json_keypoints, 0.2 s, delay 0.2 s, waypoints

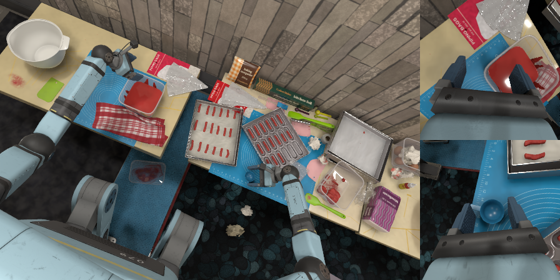R 532 -380 36, -24 70 -67, 95 32 0, 65. L 752 279 139, 42 -45 -79, -73 -69 0, 86. Camera 244 -109 1164, 31 -3 -95, 36 -92 15
{"right": {"points": [561.3, -464.4, 116.4, 491.9, -393.6, 36.6, 571.9, -366.2, 36.3]}, "left": {"points": [701.1, 332.9, 233.5, 713.2, 243.0, 138.7, 790.3, 315.8, 138.9]}}

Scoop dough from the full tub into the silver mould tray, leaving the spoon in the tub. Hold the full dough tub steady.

{"right": {"points": [560.2, -464.3, 118.0, 491.9, -392.9, 37.8, 572.2, -366.6, 37.4]}, "left": {"points": [700.4, 332.6, 233.1, 712.5, 242.7, 138.3, 789.6, 315.5, 138.4]}}
